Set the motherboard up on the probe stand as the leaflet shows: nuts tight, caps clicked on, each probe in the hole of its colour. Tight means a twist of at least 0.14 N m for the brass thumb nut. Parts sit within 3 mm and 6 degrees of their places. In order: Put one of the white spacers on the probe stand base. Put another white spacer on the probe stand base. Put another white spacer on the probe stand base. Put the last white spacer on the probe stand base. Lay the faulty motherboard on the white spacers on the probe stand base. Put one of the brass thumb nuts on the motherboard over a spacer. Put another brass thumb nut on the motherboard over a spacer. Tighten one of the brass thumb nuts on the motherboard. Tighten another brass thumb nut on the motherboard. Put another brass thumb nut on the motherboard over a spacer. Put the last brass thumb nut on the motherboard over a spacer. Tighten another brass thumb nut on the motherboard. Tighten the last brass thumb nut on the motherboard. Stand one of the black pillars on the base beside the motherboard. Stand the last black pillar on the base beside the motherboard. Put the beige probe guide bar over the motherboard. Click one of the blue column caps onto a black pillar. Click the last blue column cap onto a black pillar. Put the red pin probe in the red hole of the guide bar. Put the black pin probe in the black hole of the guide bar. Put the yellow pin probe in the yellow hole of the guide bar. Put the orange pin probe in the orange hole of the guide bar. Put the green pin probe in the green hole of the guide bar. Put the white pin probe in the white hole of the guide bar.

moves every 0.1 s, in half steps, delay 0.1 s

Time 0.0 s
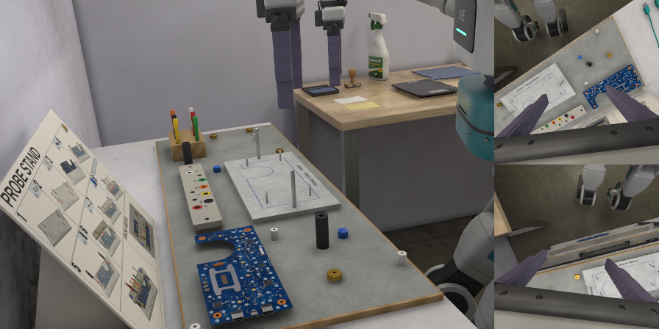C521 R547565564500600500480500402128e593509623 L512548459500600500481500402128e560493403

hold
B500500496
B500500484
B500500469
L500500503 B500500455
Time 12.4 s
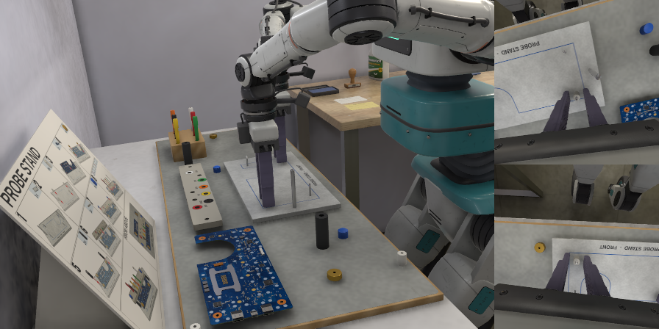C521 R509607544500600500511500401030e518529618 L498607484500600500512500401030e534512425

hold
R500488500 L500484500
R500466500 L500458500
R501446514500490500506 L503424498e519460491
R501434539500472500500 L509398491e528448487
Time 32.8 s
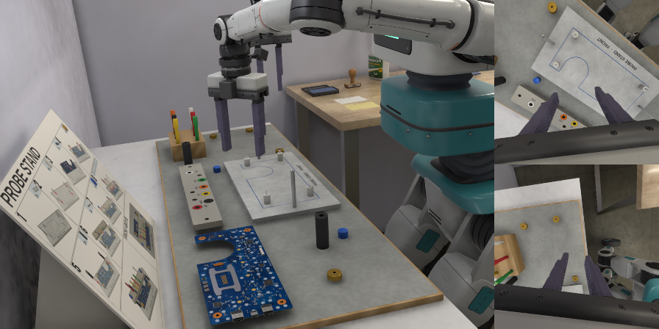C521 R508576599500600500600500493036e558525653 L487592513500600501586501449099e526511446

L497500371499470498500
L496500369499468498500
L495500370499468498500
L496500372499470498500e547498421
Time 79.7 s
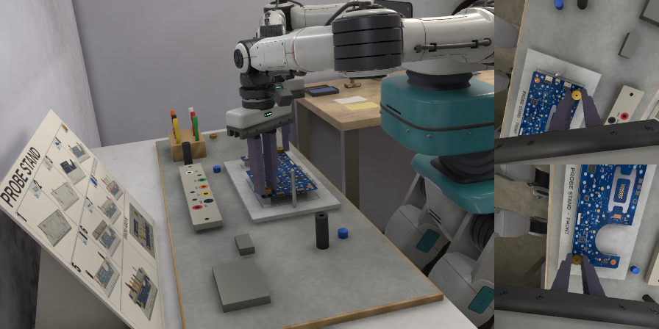C521 R509601544500600500402500481021e518529619 L498601484500600500423500436031e535523419

hold
hold
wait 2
R500472500 L500472500
R498442501500498500500e504466505 L502444499500496500500
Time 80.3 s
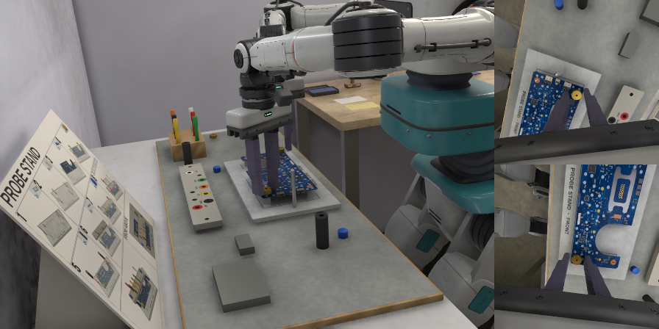C521 R509601544500600500402500481033e518528619 L498601484500600500423500436031e535522419

R491418514500490500500 L508426487500472500500
R478410534502480499504 L517426475500444500500e525454480
R457438563502462499500 L524448465500418500500
R439476589500444500500 L529478459499400498500
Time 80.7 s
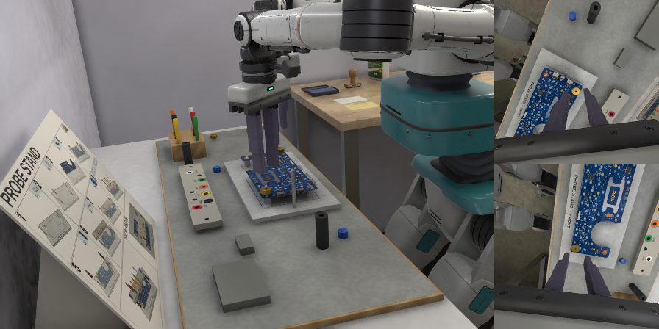C521 R505583549499600500405499470033e523521625 L500585480499600500446500416031e540514415

R428496602500436500500 L531492455500392497500
R427502603502434499500 L530492453500390500500
R428500602503434500500 L532490452500390500500e543486464
R428500602501434502500 L531490455500390497500e544484465
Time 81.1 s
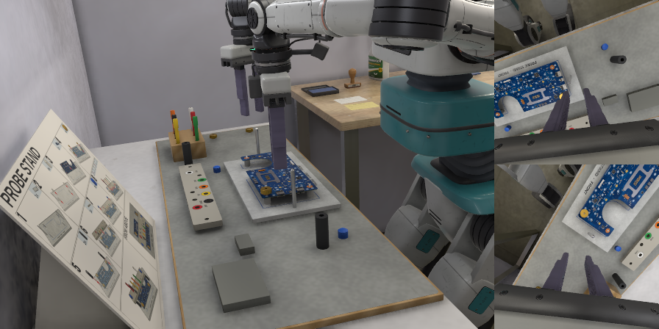C521 R490582571500600499429500429037e531524636 L507583470499600500524500403031e549512406

R428502605501432502500 L531490455500390497500e545488467
R428502605501432502500 L530492453500390500500
R427502603501434502500e506496505 L530492453500390500500
R429504599501436502500 L531490455499390498500
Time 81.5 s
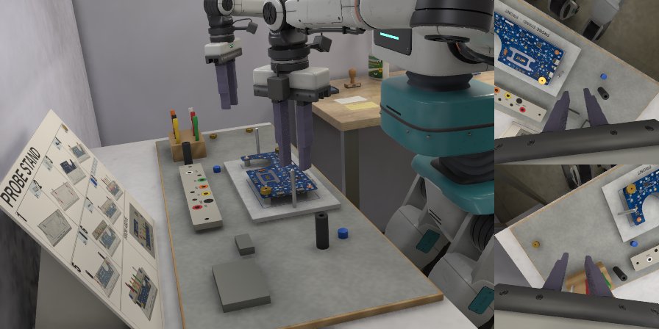C521 R475582594501600499472499404037e535525639 L514581460499600500588501452031e560511398

R438522585502446503500 L531490455499390498500
R451544565504458502500 L530490453500390500500
R471556538504474502500 L530492453500390500500e554506473
R486560515502488503500 L530492453500392500500e554502478
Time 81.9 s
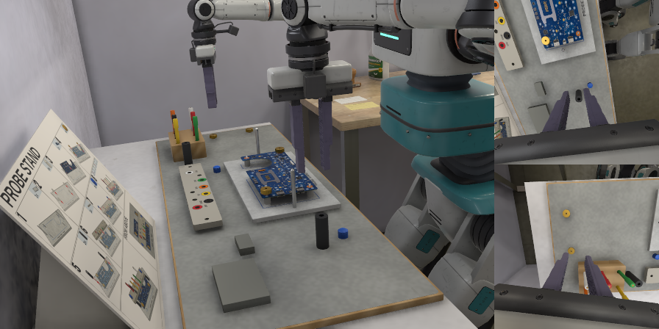C521 R463588611501600499508499400037e533527638 L521578450499600500594501533031e571512392

R495560504 L531490455499392498500e552508480
R500558500 L531490455500390497500e552518480
R499552498 L531490455500390500500e554516483
R499544498 L531490455500390500500
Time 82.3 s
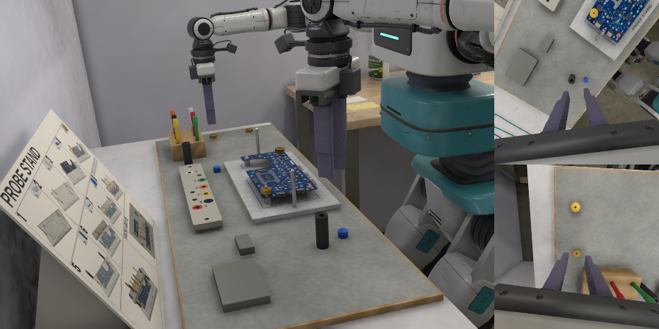C521 R462601612500600500511500401037e533532638 L527576440500600501539500592031e583515387

R500526500 L531492455499394498500
L528494457499402498500
L521498467499424498500
L513504481500452500500
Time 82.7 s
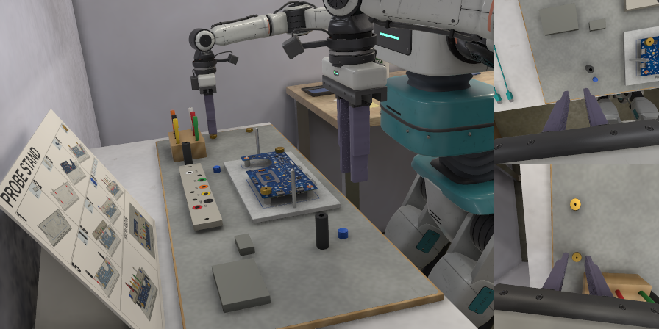C521 R462606612500600500511500401037e533533638 L534575430500600500464499593031e593521385

L506506491499476498500
hold
hold
hold
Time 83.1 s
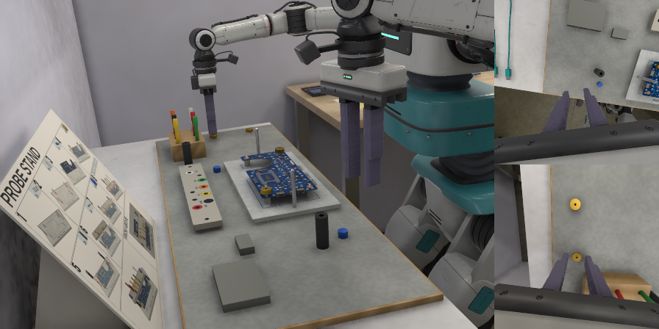C521 R462605612500600500511500401037e533533638 L535576429500600500450500586031e594522385

R500516500
R500528500
R500522500
hold
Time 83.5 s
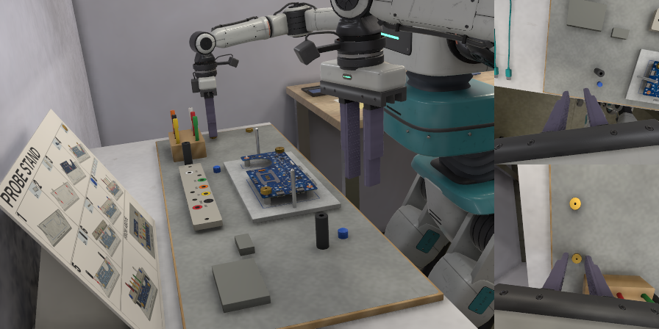C521 R462609612500600500511500401037e533534638 L535576429500600500450500587031e594522385

hold
R500500500500500500464
hold
hold
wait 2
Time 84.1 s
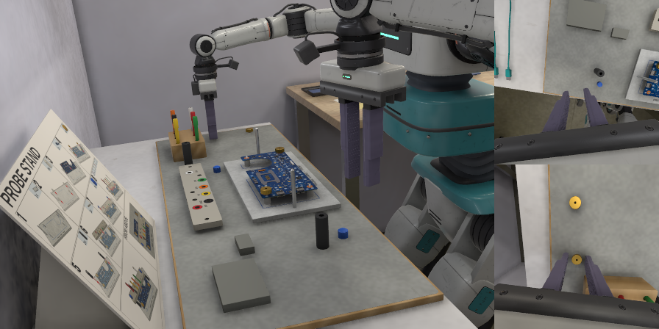C521 R462609612500600500511500401026e533534638 L535576429500600500450500587031e594522385

hold
hold
hold
R500472500
R502442499
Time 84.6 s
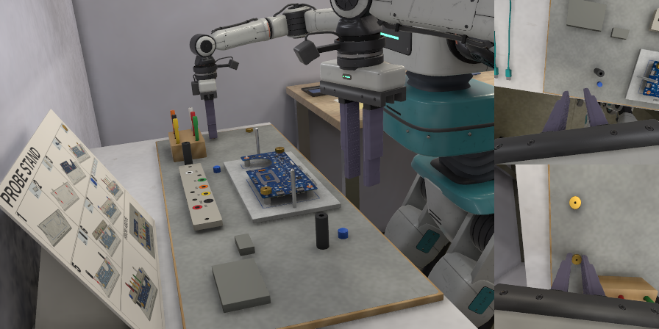C521 R462607612500600500511500401021e533534638 L535576429500600500450500587031e594522385

R502416493
R507406485e499466498
R519412464e498462497
R530428439
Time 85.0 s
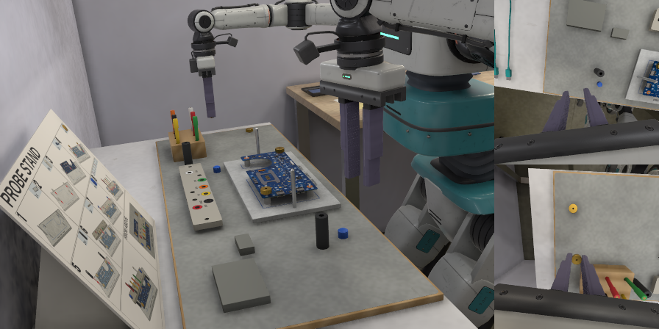C521 R464588608499600500511500401021e533527638 L535576429501600500450500587031e594522385

R538456420
R543480409
R546496407
R547500404
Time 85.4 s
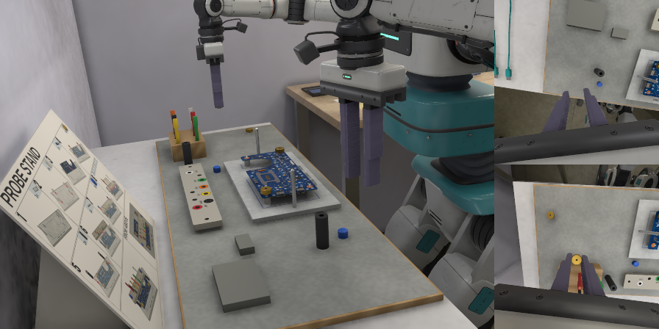C521 R473582589499600501511501401021e531525636 L535576429500600500450500587031e594522385

R547500404
R547500404e475488469
R547500404e471486464 Le504496499
R547498404
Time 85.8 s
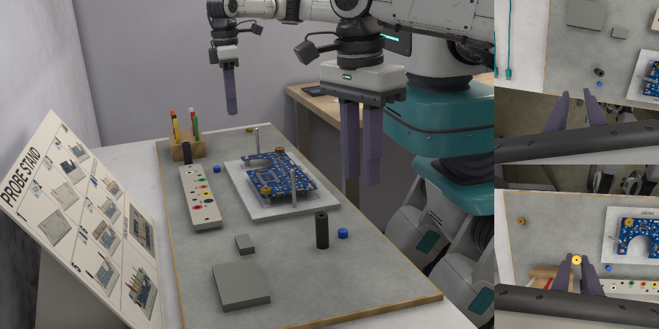C521 R483582568499600501511501401021e526523630 L535576429501600500450500587031e594522385

R547500404
R545502405
R545500405
R547500404
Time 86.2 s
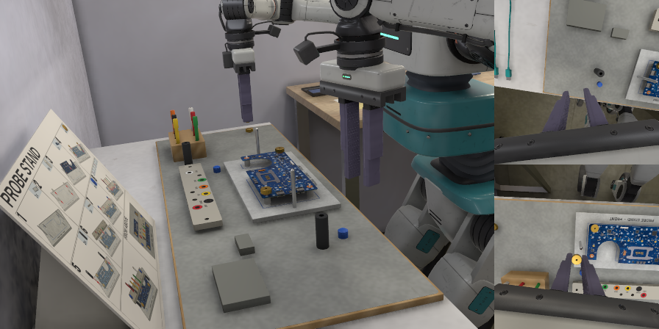C521 R493582547499600501511501401021e518522618 L535576429500600500450500587031e594521385

R547500404e470488428
R547500404
R545500405
R545500405
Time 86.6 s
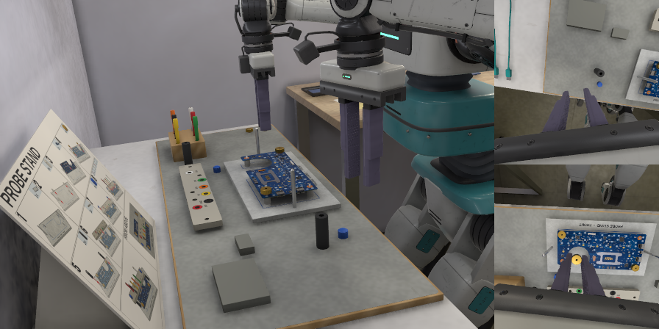C521 R503582526500600501511501401021e512520600 L535576429500600500450500587031e594521385

R547500404
R547500404
R545500405e499490410
R543504409e504494410
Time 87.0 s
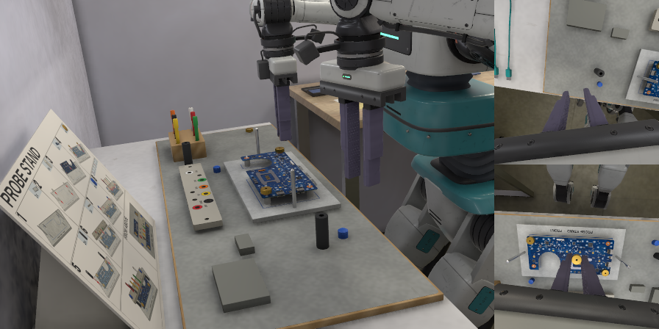C521 R513582505500600500511501401021e509519580 L535576429500600500450500587031e594521385

R538518420e507506421
R533536434e507516435
R521548455e505522456
R511554475e502528476
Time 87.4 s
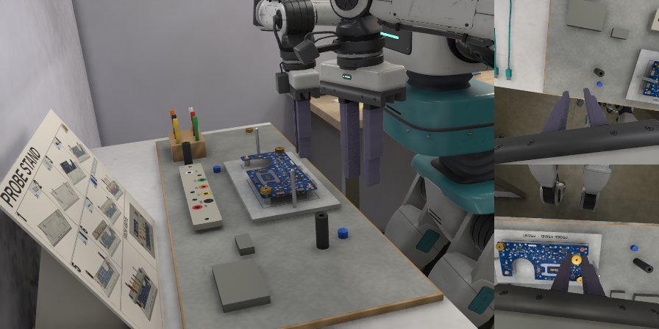C521 R520589490500600501511501401021e511522565 L535576429500600500450500587031e594521385

R505552489e500526490
R502542496
R500524500
hold
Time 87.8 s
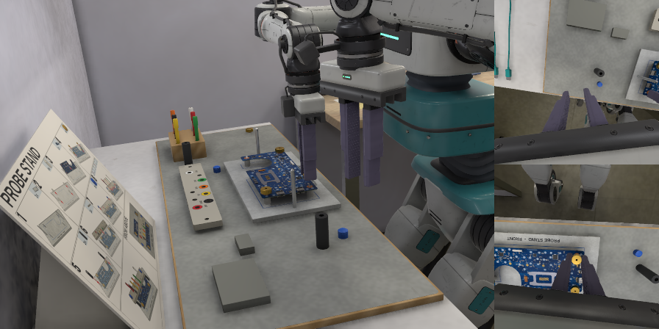C521 R521598489500600500511500401021e511526563 L535576429500600500450500587031e594521385

R500500500
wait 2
R500502500
R502506499
R502508499
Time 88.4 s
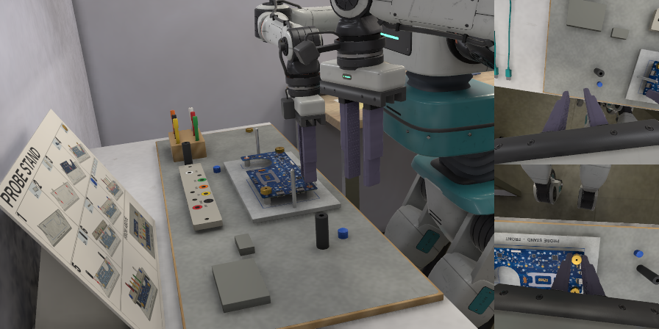C521 R521599489500600500511500401021e511527563 L535576429500600500450500587031e594521385

R500508500
R500508500
R500508500
R500506500
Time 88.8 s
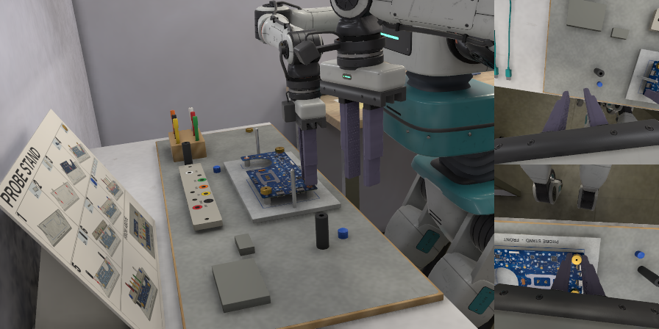C521 R521600489500600500511500401021e511528563 L535576429500600500450500587031e594521385

hold
hold
R500500500
hold
hold
hold
R500500500500500500512
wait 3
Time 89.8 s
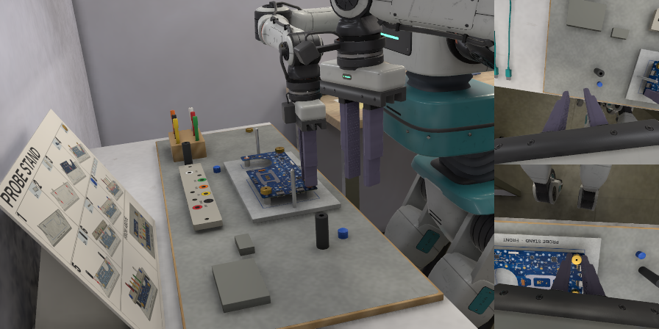C521 R521600489500600500511500401031e511528563 L535576429500600500450500587031e594521385

hold
hold
R500490500
R500468500
R497444510500498500500 L497502510
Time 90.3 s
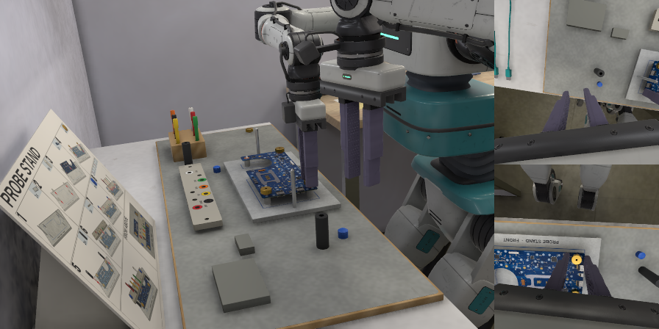C521 R521599489500600500511500401033e511526563 L535576429500600500450500587031e594521385

R492426533500488500500 L490508534
R484432563500478500504 L484514566
R477464594502468499500 L478520595
R471492613502462499500e494500611 L472524612e400444536
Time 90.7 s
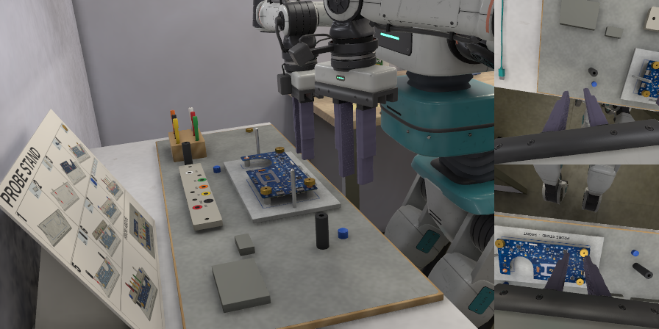C521 R518585499499600499523500403033e509521577 L532578439501600500450501587031e582515387

R470502618500460497500e503504619 L469526621501500502500e389444551
R471502620502460499500 L471524623e385454566
R471502620502458499500 L471524623e388466577
R471500620502458499500 L469526621e393476588
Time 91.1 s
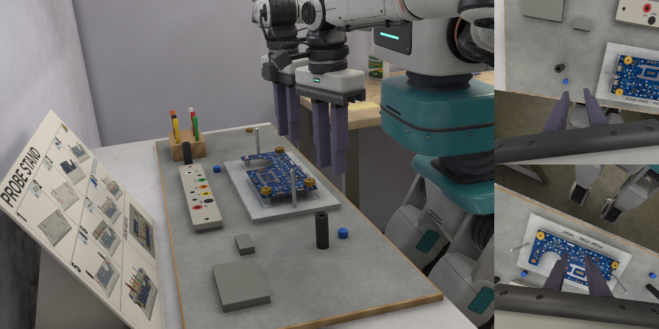C521 R512585525500600499551500414037e512522604 L526583465500600499450501587031e557504402

R471500620502460499500 L470530618e402486593
R470502618503460500500 L476536599
R470502618501458502500 L485546558
R472500617502458499500 L494554522
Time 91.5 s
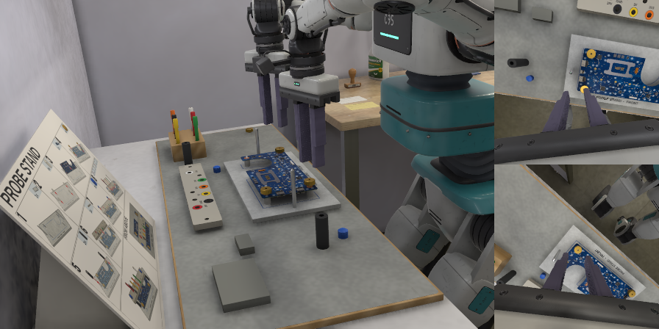C521 R506585551500600499575500434037e524525627 L521591488501600499450501587031e540504419

R472498617503458500500 L498550504
R470500618501458502500 L499536498
R471500620501458502500 L500516500
R471500620503460500500 L500504500
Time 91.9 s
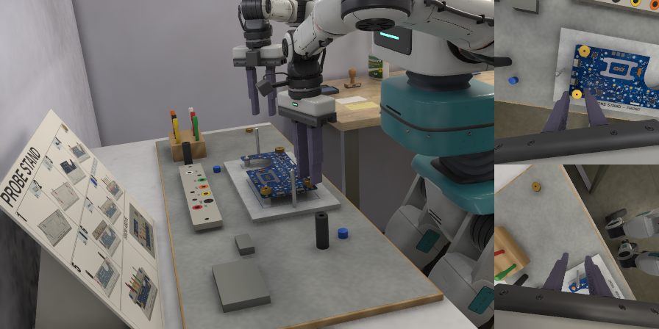C521 R500585577500600499592500461037e540528644 L521600489500600500450500587031e538508420

R470500618503460500500
R469504617502458499500
R471510613502460499500
R475522602501464502500
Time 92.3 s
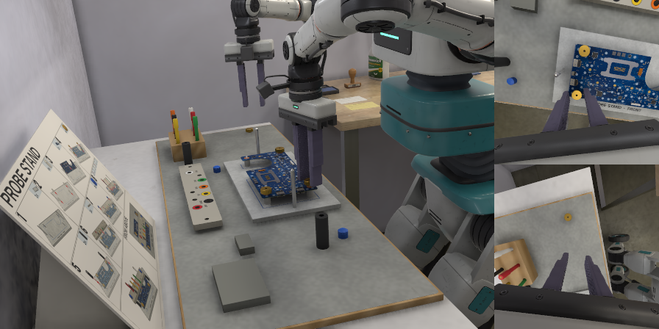C521 R493585603501600499600499490037e552530651 L521600489500600500450500587031e538508420

R479542580501472502500
R484556556501480502500
R492564533501488502500e512504506
R496562515501494502500
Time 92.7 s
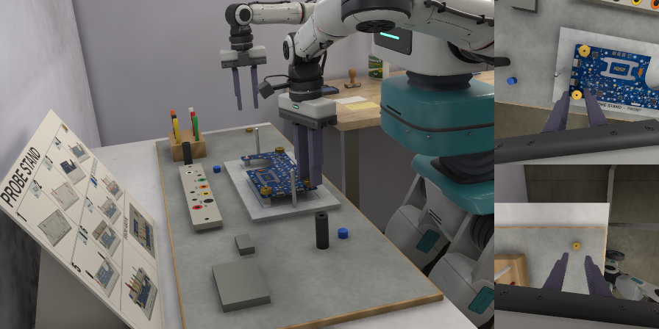C521 R490595619501600499600499509037e557531653 L521600489500600500450500587031e538508420

R498552504
R500540500
R500520500
hold
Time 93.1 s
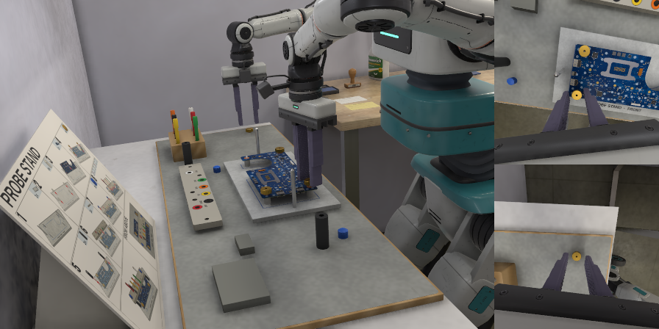C521 R489605620500600500599500511037e557533653 L521600489500600500450500587031e538507420

hold
R500514500
R500526500
R500522500
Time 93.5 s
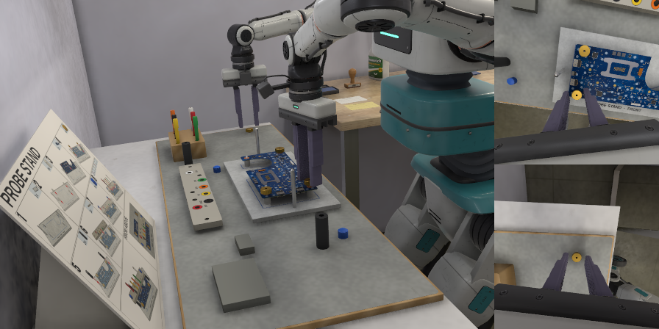C521 R490608620500600500599500511037e557533653 L521600489500600500450500587031e538507420

hold
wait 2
R500500500500500500464
hold
hold
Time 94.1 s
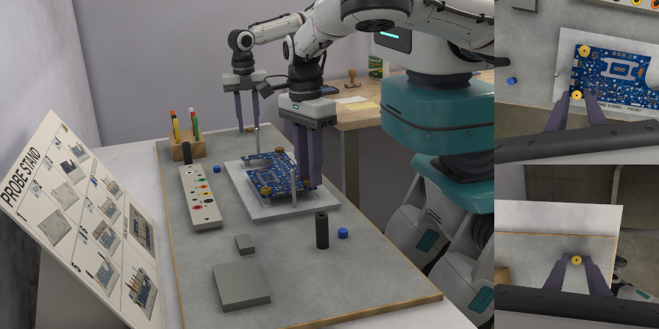C521 R489609620500600500599500511037e557533653 L521600489500600500450500587031e538507420

hold
hold
hold
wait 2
R500472500
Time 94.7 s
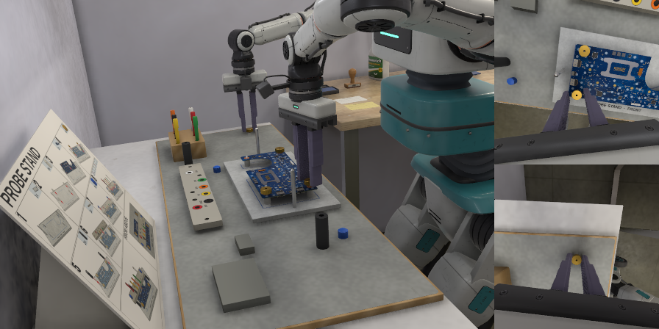C521 R489610620500600500599500511021e557533653 L521600489500600500450500587031e538507420

R500442500
R500416500
R501406494500498500500
R501412477502492499500
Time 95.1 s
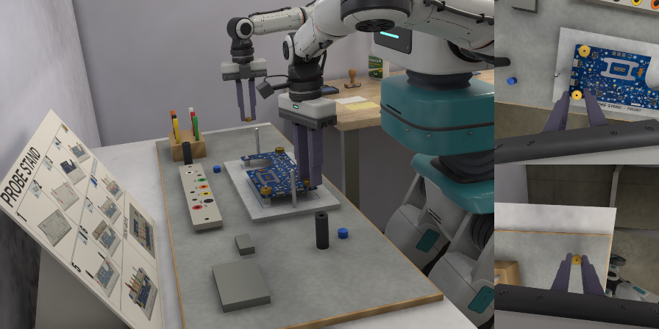C521 R489596620499600500599501511021e557531653 L521600489500600500450500587031e538507420

R499432451502484499500e469482485 Le501500502
R498462422500476500500
R499488404499470498500
R501500396499468498500
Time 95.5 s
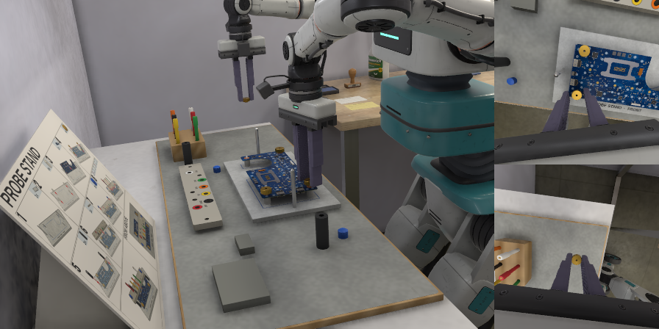C521 R489583607499600500597501525021e549528649 L521600489500600500450500587031e538507420

R500502394500468500500
R498500395500468500500
R498500395498466501500e438494449
R500500394497466500500e443490445
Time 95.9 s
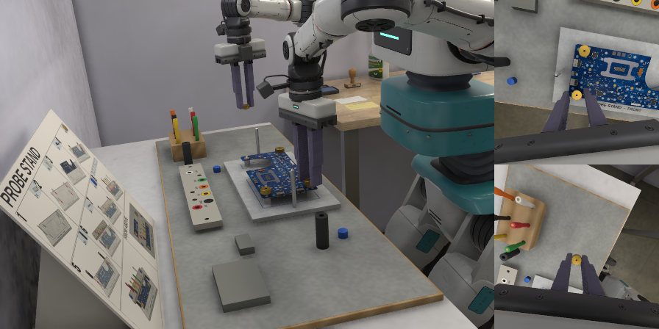C521 R489583584500600501588499548021e535528639 L521600489500600500450500587031e538507420

R500500394497468500500e444492440 Le502502499
R499498397500468500500e442494431
R499498397498468501500
R499502397498468501500 L500502500
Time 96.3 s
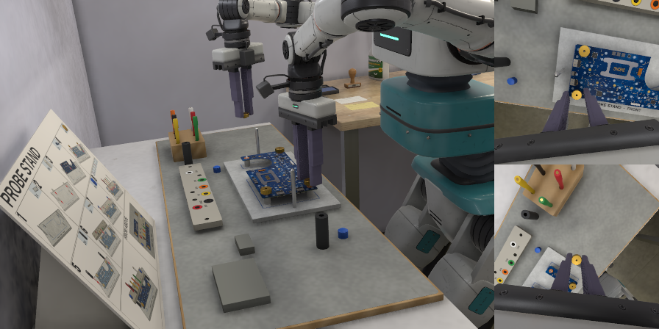C521 R489583561500600501573499569021e522526625 L521600489500600500450500587031e538508420

R497504398498468501500
R498520420498476501500
R500536448498484501500
R500546476
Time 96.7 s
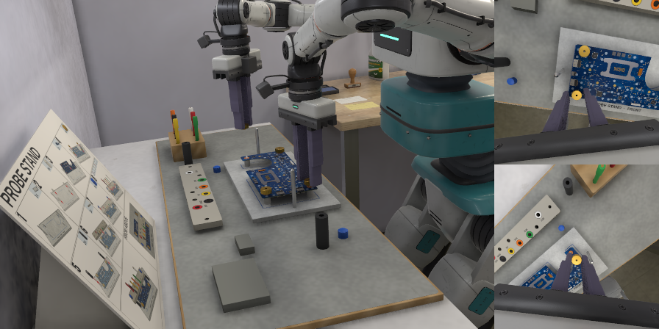C521 R488586542500600500557500582021e514528611 L521600489500600500450500587031e538508420

R500548493
R500544500500500500500e501512504
R501538502e501512502
R501522502e500508500
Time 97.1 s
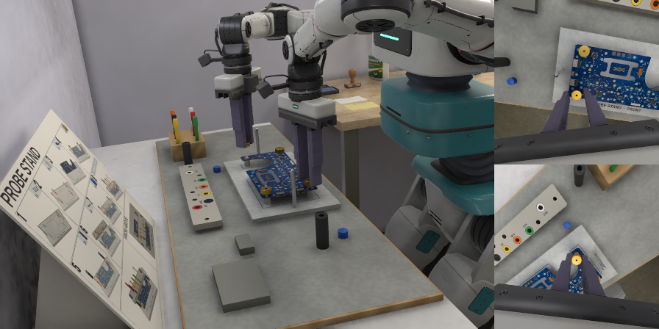C521 R488596540500600500555500583021e514532610 L521600489500600500450500587031e538507420

R500508500
hold
hold
hold
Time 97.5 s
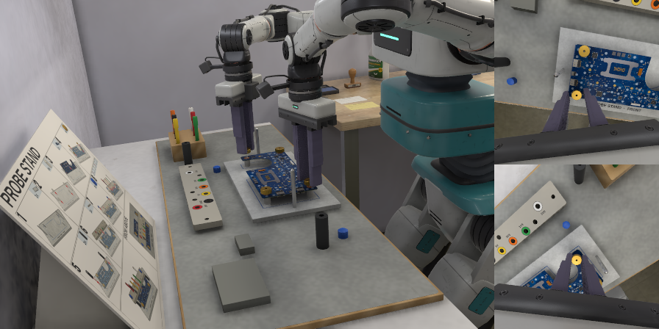C521 R488598540500600500555500583021e514532610 L521600489500600500450500587031e538507420

R500504500
R500508500
R500512500
R500512500
hold
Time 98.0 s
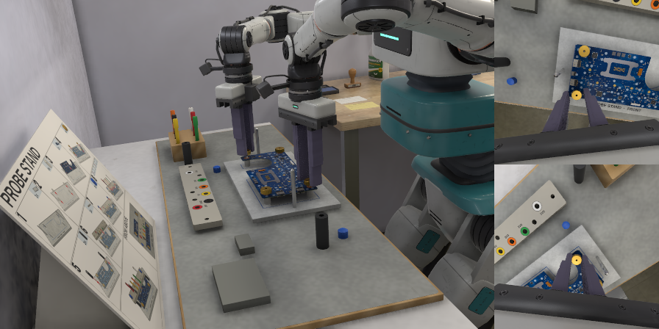C521 R488600540500600500555500583021e514533610 L521600489500600500450500587031e538507420

hold
L500500500500500500468
hold
hold
hold
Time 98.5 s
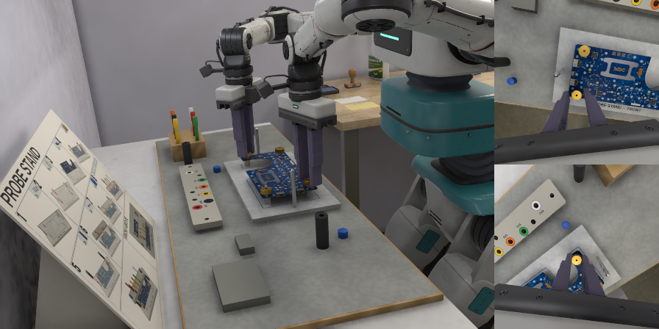C521 R488601540500600500555500583021e514533610 L521600489500600500450500587021e538507420

hold
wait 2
L500502500
R500500500500506500500 L500502500500508500500
R500500500500542500500 L500504500500548500500
